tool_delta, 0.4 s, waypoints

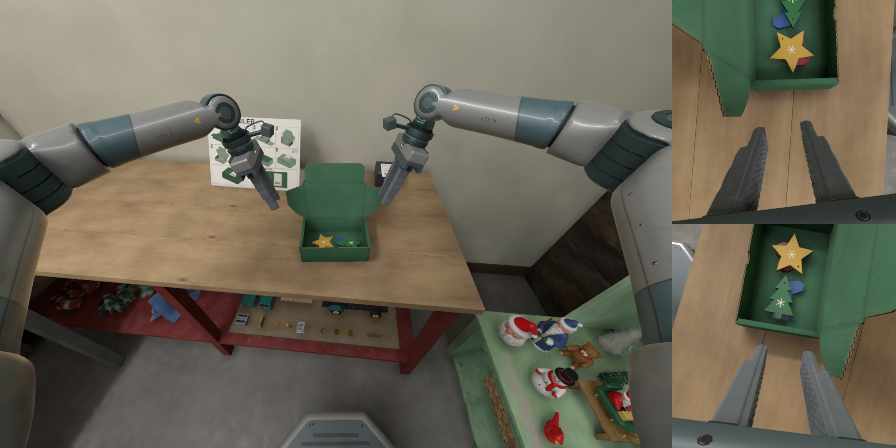R 145 394 536, -29 95 -6, -4 5 100, 35. L -184 408 533, 28 96 0, 12 -3 -99, 35. Base. Head 0 43. Camera 592, 0 69 73, 100 0 0

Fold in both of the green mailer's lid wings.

R476567515507506505500 L521442518490506497500 B500500500
